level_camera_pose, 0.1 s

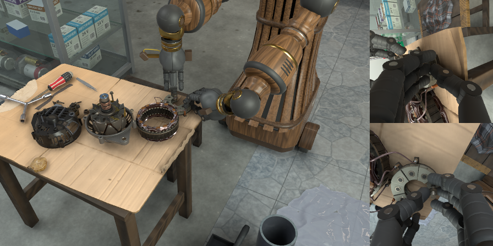R -49 689 913, 0 100 0, -3 0 100, 8, tips 0 -11 144, 23 4 145, 0 15 147, -23 4 145. L 14 716 857, -55 54 64, 34 84 -42, 0, tips 0 7 144, 23 -3 145, 0 -8 147, -23 -8 147. Camera 1242, -1 68 74, 100 2 0
R488672478500600500497500600008t500500500i500500500m500500500r500500500 L504679464445554564534584458000t500500500i500500500m500500500r500500500

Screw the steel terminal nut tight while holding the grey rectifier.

R488672478500600500524500597000t500507497i500501500m500492497r500501501 L504679464445554564535584458000t500498499m500505498r500504499
